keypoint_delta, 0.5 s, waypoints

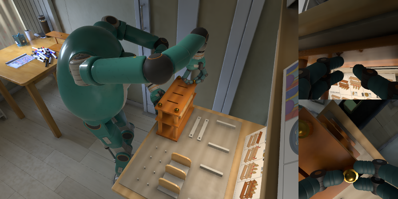R 186 564 751, 1 100 1, 93 -1 37, 11, tips 0 -14 128, 12 15 130, -12 13 129. L 66 710 680, 44 61 -66, 83 0 56, 12, tips 0 15 145, 12 -14 147, -12 -14 147. Base. Camera 753, -3 66 75, 100 5 0

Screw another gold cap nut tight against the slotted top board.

R500500503514500524486501474t500505497i500495497m500496498 L500503500503502503495502498t500500500i500496502m500500500 B500500500
